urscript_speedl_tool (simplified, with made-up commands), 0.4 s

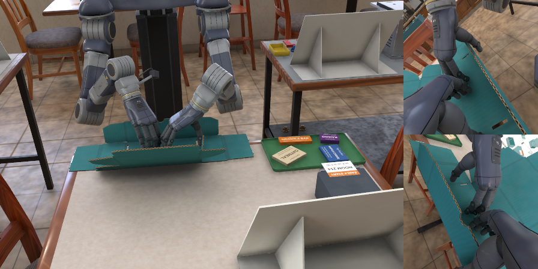R -193 653 1117, -5 100 5, 60 7 -80, 78, tips 15 -1 124, 22 93 125, 4 93 125, -13 92 122, -27 93 108. L -77 651 1081, 5 100 0, 100 -4 9, 84, tips 15 2 124, 21 -95 126, 4 -100 126, -12 -97 122, -28 -98 106. Base. Camera 1428, -2 50 87, 100 4 0

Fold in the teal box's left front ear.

right: speedl(in_tool([-0.001, 0.000, 0.000, 0.00, 0.00, 0.00]), a=5)
right: rq_move(51)
right: set_thumb([0.001, -0.005, -0.001])
right: set_index([-0.001, 0.003, 0.002])
right: set_middle([0.000, 0.000, 0.000])
right: set_ring([0.000, 0.000, 0.000])
right: set_little([0.000, 0.000, 0.000])
left: speedl(in_tool([0.029, 0.048, -0.144, 0.07, 0.06, -0.46]), a=5)
left: rq_move(92)
left: set_thumb([0.000, -0.011, 0.000])
left: set_index([0.000, 0.017, -0.001])
left: set_middle([0.000, 0.016, -0.002])
left: set_ring([0.000, 0.014, 0.000])
left: set_little([0.000, 0.016, 0.006])
set_base([0.000, 0.000, 0.000])
